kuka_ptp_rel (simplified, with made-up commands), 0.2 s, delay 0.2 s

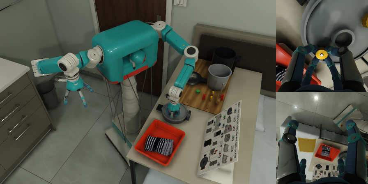R joints 54 105 -22 102 -66 116 114, 320 -495 450, 0 0 -100, 0 100 0, 126, tips 0 -73 123, 72 0 123, 0 72 123, -72 0 123. L joints 80 21 -92 74 -93 68 -167, 472 45 59, 0 0 -100, -56 83 0, 23, tips 0 19 124, 20 0 123, 0 -17 123, -16 0 123. Torso joints 496. Base. Camera 1149 -697 1239, -59 40 -70, 59 81 -3

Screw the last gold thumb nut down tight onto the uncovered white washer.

L: GRIP(31.4)
L: SET_thumb({thumb_x 0.0, thumb_y 1.3, thumb_z -0.4})
L: SET_index({index_x 1.4, index_y 0.0, index_z -0.3})
L: SET_middle({middle_x 0.0, middle_y -1.3, middle_z -0.3})
L: SET_ring({ring_x -1.3, ring_y 0.0, ring_z -0.3})
